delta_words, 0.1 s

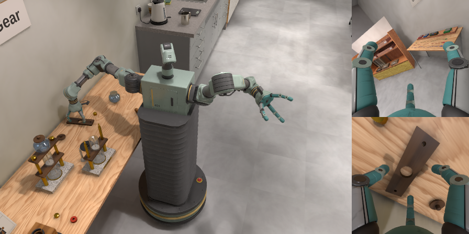R -716 1451 1643, 0 100 0, -15 0 -99, 100, tips 0 -58 146, 50 29 147, -51 29 146. L 481 954 1106, 47 7 -88, -88 0 -48, 142, tips 0 82 147, 71 -41 147, -71 -41 147. Base. Camera 1500, -1 66 75, 100 1 0

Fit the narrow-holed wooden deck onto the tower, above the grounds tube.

R down 7 away 1 tipaway 0 open 1t500500500i500500500m500500500 L right 0 B500500500
